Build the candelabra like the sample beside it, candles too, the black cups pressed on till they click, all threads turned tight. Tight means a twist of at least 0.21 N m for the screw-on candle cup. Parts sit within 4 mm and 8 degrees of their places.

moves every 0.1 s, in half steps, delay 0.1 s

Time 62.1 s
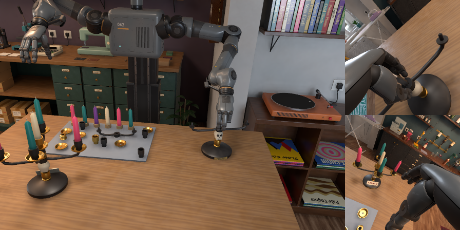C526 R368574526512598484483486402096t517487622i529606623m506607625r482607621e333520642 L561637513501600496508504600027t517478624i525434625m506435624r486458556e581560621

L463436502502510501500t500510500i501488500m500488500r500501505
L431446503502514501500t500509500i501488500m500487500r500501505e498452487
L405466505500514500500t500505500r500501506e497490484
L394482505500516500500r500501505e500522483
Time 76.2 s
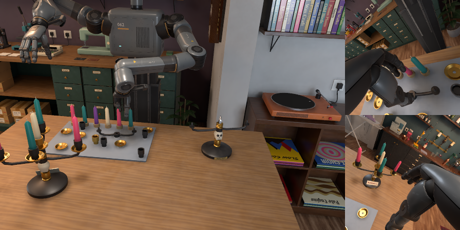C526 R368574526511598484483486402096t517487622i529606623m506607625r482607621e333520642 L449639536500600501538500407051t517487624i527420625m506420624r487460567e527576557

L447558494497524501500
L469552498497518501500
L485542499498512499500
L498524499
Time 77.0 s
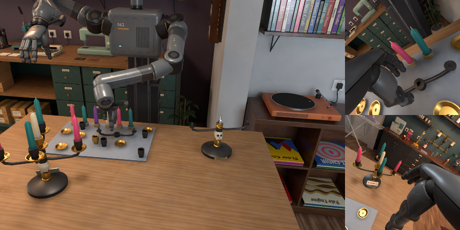C526 R368574526512598484483486402096t517487622i529606623m506607625r482607621e333520642 L437654534500600500517500401051t517487624i527420625m506420624r487460567e506581557

L508516501t500497500i500503500m500502501
L516532502t500495500i500505500m500504501
L520538503t500495500m500505500
L518534502t500495500i500505500m500506500
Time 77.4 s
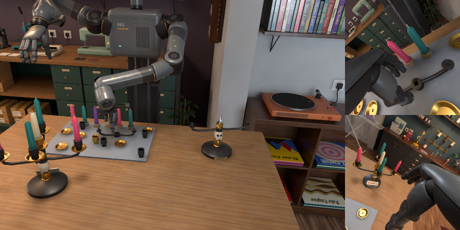C526 R368574526512598484483486402096t517487622i529606623m506607625r482607621e333520642 L438658534500600500516500401046t517485624i526422625m506422625r487460567e506583557

L516530503t500496500i500505500m500506500
L512526502t500496500i500505500m500505500e501504503
L506518500t500496500i500505500m500506500
L502512501t500496500i500505500m500505500
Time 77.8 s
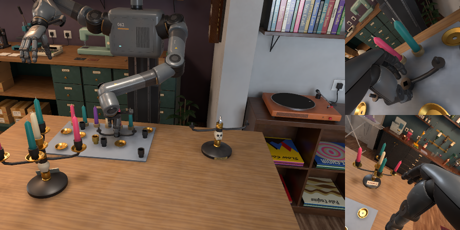C526 R368574526512598484483486402096t517487622i529606623m506607625r482607621e333520642 L442665535500600500517500401034t517480624i526428625m506429625r487460567e507585558

Lt500495500i500505500m500505500
L502502501t500495500i500505500m500506500
Lt500500499i500505500m500503500
Lt500501500i500503500m500500499
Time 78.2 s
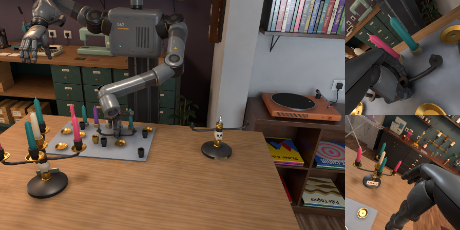C526 R368574526512598484483486402096t517487622i529606623m506607625r482607621e333520642 L442666535500600500516500401024t517476624i525435625m506435625r487460567e507585559

Lt501491498i500503499m500504498r500500499
Lt502482496i500505498m500507497r500500497
L500496500
L500490500r500500497
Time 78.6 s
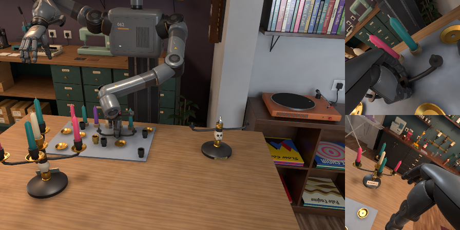C526 R368574526512598484483486402096t517487622i529606623m506607625r482607621e333520642 L442666535500600500516500401022t517475623i525436625m506435624r487460565e507585559

L500476500t501486497r500500497
L504458501500498500500i500506498r500500497
L514438496500490500500r500500497
L530428494500482500500t501484496i499507498m500508497r500500497
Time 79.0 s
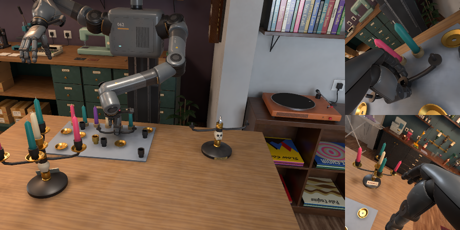C526 R368574526512598484483486402096t517487622i529606623m506607625r482607621e333520642 L442661535500600500517500401022t517474624i525436624m506435625r487460561e510584558

L551424488500474500500t501482495i499508498m500509497e582468495
L571428485502468501500t501480494i499509497m500510496r500499498e596466504
L583438482502464501500e598470516
L587448482502464501500r500499499e595472525
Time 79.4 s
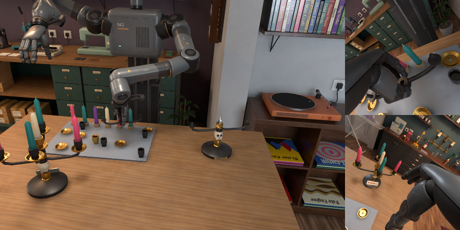C526 R368574526512598484483486402096t517487622i529606623m506607625r482607621e333520642 L452646533500600499535500406021t517474623i525436624m506435625r487459558e527577557

L586456479500464500500r500499499
L586462479501464498500
L585468481503462499500
L585470481502462501500
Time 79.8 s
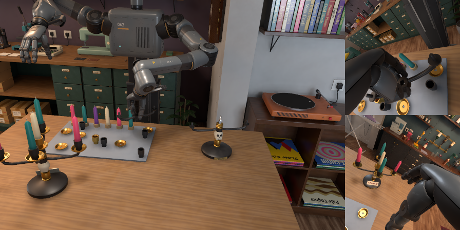C526 R368574526512598484483486402096t517487622i529606623m506607625r482607621e333520642 L471636529500600500559500419021t516473623i525436624m506435625r487458557e546572564

L583474482500464500500
L583476481500464500500e556464541
L583476481500464500500
L583476481500464500500
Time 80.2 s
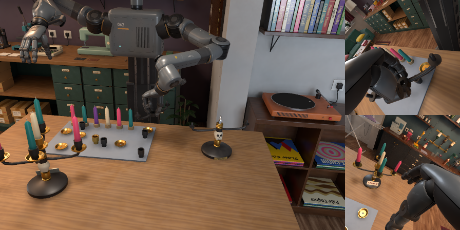C526 R368574526512598484483486402096t517487622i529606623m506607625r482607621e333520642 L492630524500600500581500442021t516473623i525436624m506435625r487458557e563563576

L583480482503464499500
L583482481503464499500
L584482479500462500500
L585482481500462500500
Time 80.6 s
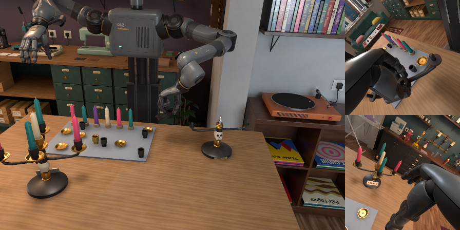C526 R368574526512598484483486402096t517487622i529606623m506607625r482607621e333520642 L507626521500600500593500463021t516473623i525436624m506435625r487458557e569559583

L588482480500464500500e525460538
L590482481500464500500
L592482479500464500500
L594484480501464498500
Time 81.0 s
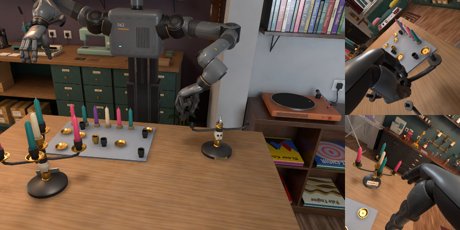C526 R368574526512598484483486402096t517487622i529606623m506607625r482607621e333520642 L527622516500600500600500490021t516473623i525436624m506435625r487458557e574551592

L597486479501464498500
L597488479500466500500
L587488482500470500500
L576492484500476500500
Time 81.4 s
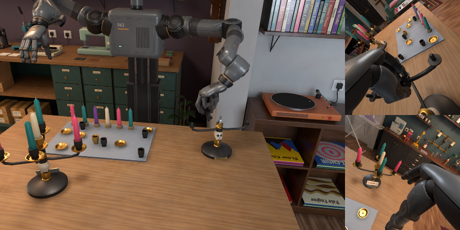C526 R368574526512598484483486402096t517487622i529606623m506607625r482607621e333520642 L547619512500600500599500517021t516473623i525436624m506435625r487458557e576548597

L558498491500482500500
L540502495501488498500
L522502499
L506500500
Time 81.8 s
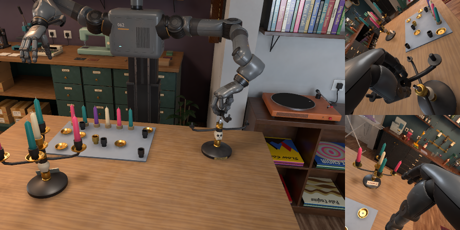C526 R368574526512598484483486402096t517487622i529606623m506607625r482607621e333520642 L561619510500600501595500531021t516473623i525436624m506435625r487458557e577548598

hold
hold
hold
hold
L498498506497500501500
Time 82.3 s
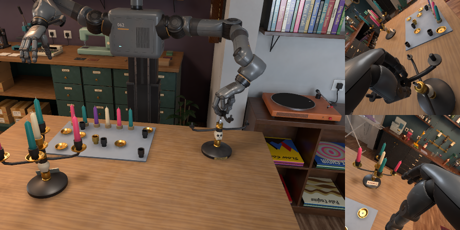C526 R368574526512598484483486402096t517487622i529606623m506607625r482607621e333520642 L562619510500600501595499531021t516473623i525436624m506435625r487458557e577548598

L497500509
L496500511496502499500
L496500511496502499500
L498502512496500501500
